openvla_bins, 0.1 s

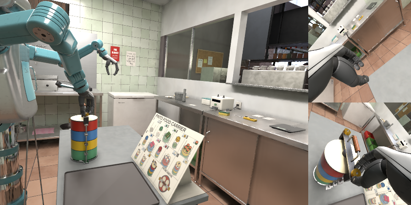R -347 52 923, -7 99 16, 26 -13 96, 19, tips 15 30 124, 24 65 125, 7 63 125. L -314 -217 1339, -6 98 16, -89 2 -45, 28, tips 15 -25 125, 21 -68 126, 4 -69 125. Base. Camera 1279, 6 -99 -16

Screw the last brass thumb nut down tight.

128 128 128 126 163 134 12 128 128 128 128 128 128 128 128 128 128 128 128 128 128 128 75 128 128 128 128 128 128 128 128 128 128 128 128
